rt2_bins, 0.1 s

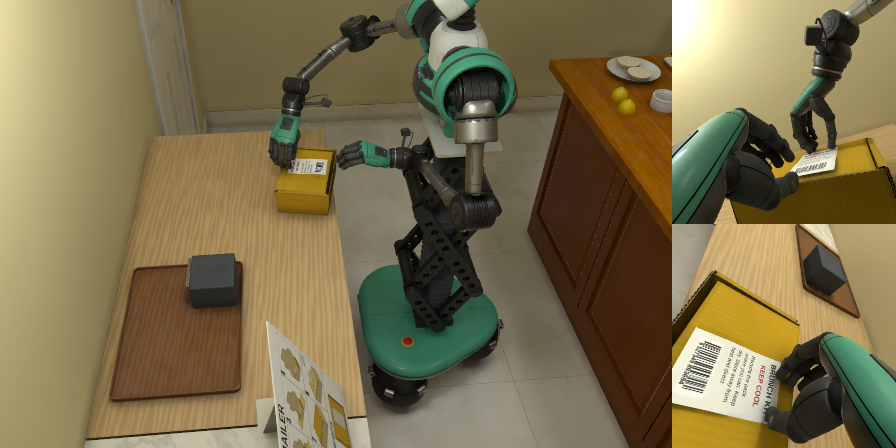R 467 -22 972, 1 0 -100, 37 93 1, 31, tips 15 23 124, 21 70 125, 4 70 125, -12 70 122, -27 73 109. L 307 12 988, 80 -22 -56, -59 -19 -78, 12, tips 15 -36 123, 21 -61 125, 4 -63 125, -13 -62 121, -27 -64 110. Base. Camera 470 1578 2126, -7 -75 -66, -100 8 0

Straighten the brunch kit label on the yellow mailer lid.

0 128 128 128 128 128 128 168 128 128 128 128 128 128 128 128 128 128 128 128 128 128 128 126 126 123 138 133 118 247 128 128 128 128 128 128 128 128 128 128 128 128 128 129 128 128 128 128
